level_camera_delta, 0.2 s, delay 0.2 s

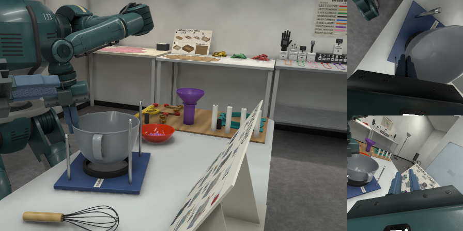R -216 132 579, 79 1 61, 44 -71 -55, 20. L -256 304 836, 15 99 3, 97 -15 20, 3. Base. Camera 439, 1 29 96, 100 -4 0

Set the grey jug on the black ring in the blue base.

R500500500 L501508502500504500498
